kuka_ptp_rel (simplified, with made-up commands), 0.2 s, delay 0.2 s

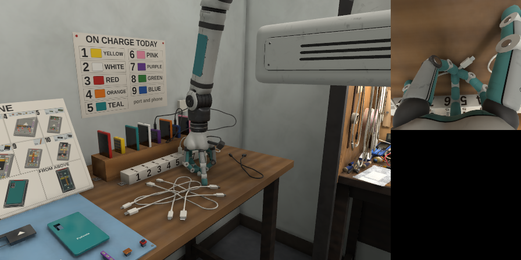R joints 10 65 100 1 15 -43, 535 -86 1, 0 0 -100, 85 53 0, 0, tips 0 -6 134, 106 -34 135, 5 7 134, -6 6 134, -106 -34 135. Torso joints 851. Base. Camera -31 560 354, 65 -72 -23, -74 -67 -1

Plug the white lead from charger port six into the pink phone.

PTP_REL {A1 -0.02, A2 -2.11, A3 1.52, A4 -0.06, A5 0.57, A6 0.08}
SET_thumb({thumb_x 0.0, thumb_y 1.2, thumb_z -1.9})
SET_index({index_x -1.2, index_y 0.3, index_z 0.6})
SET_middle({middle_x -1.0, middle_y -1.0, middle_z -1.0})
SET_ring({ring_x 0.0, ring_y -0.9, ring_z -1.0})
